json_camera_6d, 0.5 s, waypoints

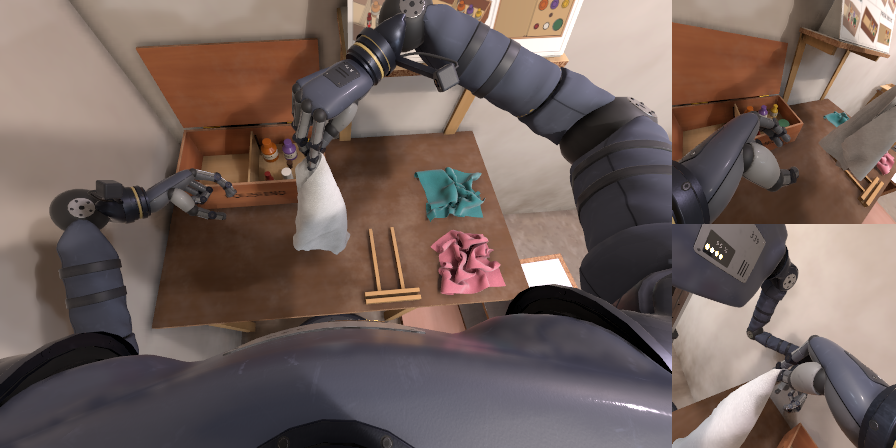R -37 -105 425, -38 65 66, -65 32 -69, 0, tips 18 49 124, 26 54 127, 5 39 119, -10 42 56, -22 41 51. L -235 -44 579, 76 37 54, -16 90 -41, 41, tips 15 -19 124, 24 -75 126, 6 -75 125, -10 -40 66, -21 -39 59. Base. Head -6 66. Camera 781, 0 -41 -91
{"right": {"position": [-0.037, -0.105, 0.425], "rotation": [0.657, 0.688, -0.307, -0.654, 0.318, -0.687], "gripper": 0.000, "thumb": [0.018, 0.049, 0.124], "index": [0.026, 0.054, 0.127], "middle": [0.005, 0.039, 0.119], "ring": [-0.010, 0.042, 0.056], "little": [-0.022, 0.041, 0.051]}, "left": {"position": [-0.235, -0.044, 0.579], "rotation": [0.636, -0.225, -0.738, -0.155, 0.900, -0.408], "gripper": 0.041, "thumb": [0.015, -0.019, 0.124], "index": [0.024, -0.075, 0.126], "middle": [0.006, -0.075, 0.125], "ring": [-0.010, -0.040, 0.066], "little": [-0.021, -0.039, 0.059]}, "base": [0.000, 0.000, 0.000], "head": [-0.100, 1.149]}

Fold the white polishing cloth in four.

{"right": {"position": [-0.053, -0.104, 0.425], "rotation": [0.659, 0.687, -0.306, -0.653, 0.319, -0.688], "gripper": 0.000, "thumb": [0.022, 0.092, 0.095], "index": [0.016, 0.026, 0.113], "middle": [0.004, 0.030, 0.112], "ring": [-0.010, 0.043, 0.056], "little": [-0.021, 0.041, 0.051]}, "left": {"position": [-0.247, -0.035, 0.586], "rotation": [0.687, -0.216, -0.694, -0.135, 0.900, -0.414], "gripper": 0.042, "thumb": [0.015, -0.019, 0.124], "index": [0.023, -0.075, 0.126], "middle": [0.006, -0.075, 0.125], "ring": [-0.010, -0.040, 0.066], "little": [-0.021, -0.039, 0.059]}, "base": [0.000, 0.000, 0.000], "head": [-0.100, 1.149]}
